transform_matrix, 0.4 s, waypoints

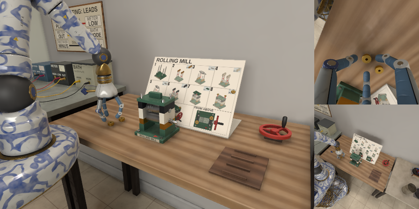R 386 -15 47, 0 -1 -100, 99 12 0, 49, tips 0 -33 147, 28 16 146, -28 16 146. Base. Camera -169 -658 383, 77 54 -33, 56 -83 -4
matrix: -0.122 0.993 -0.001 0.386 0.993 0.122 -0.006 -0.015 -0.006 -0.002 -1.000 0.047; gripper: 0.049; thumb: 0.000 -0.033 0.147; index: 0.028 0.016 0.146; middle: -0.028 0.016 0.146
base: 0.000 0.000 0.000

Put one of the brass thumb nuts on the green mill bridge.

matrix: -0.123 0.992 -0.001 0.386 0.992 0.123 -0.003 -0.016 -0.003 -0.001 -1.000 0.017; gripper: 0.050; index: 0.029 0.016 0.146
